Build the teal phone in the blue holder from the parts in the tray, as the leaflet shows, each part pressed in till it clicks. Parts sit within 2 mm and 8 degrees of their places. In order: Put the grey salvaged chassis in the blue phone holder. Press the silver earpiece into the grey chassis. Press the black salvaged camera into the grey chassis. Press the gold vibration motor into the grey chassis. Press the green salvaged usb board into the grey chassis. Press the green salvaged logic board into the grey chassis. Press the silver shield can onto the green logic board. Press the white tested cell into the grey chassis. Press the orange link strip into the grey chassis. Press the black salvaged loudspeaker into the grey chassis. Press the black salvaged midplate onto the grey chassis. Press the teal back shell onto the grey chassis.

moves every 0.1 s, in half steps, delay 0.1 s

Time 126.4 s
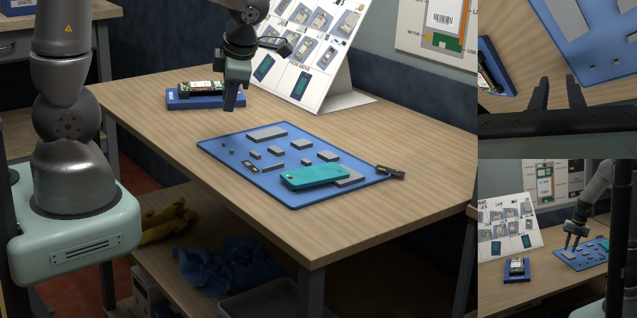C525 R494618561483593533497533406025e436509516

R521502429501564534500
R523504427499562537500
R524508424498562539500
R526516419496560540500
R524524420498554538500
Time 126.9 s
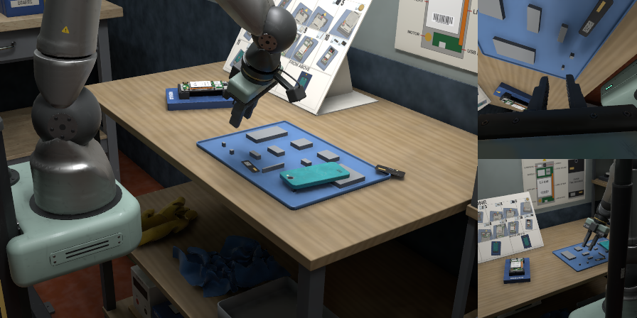C525 R500619541476585546433520428025e444511513

R520534436498544533500
R513540456497532525500
R505540481498520516500
R499534498499510509500
R497520503
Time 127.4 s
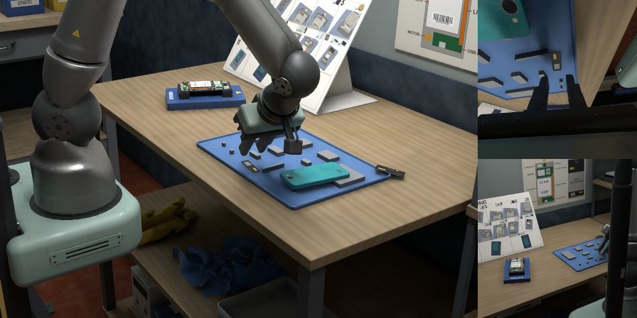C525 R504628526472579555409497458025e460516509

hold
hold
hold
R499508503497500499500
R498516505
